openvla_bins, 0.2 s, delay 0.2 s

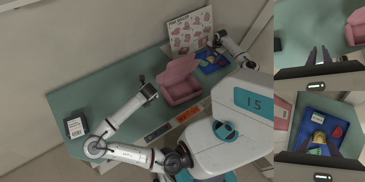R 573 -248 1373, 13 43 89, 62 66 -41, 67. L 19 69 990, -11 26 96, 93 -31 20, 24. Base. Camera 1902, 0 -53 -85

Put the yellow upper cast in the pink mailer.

128 113 104 128 128 128 101 128 128 128 128 128 128 48 128 128 128
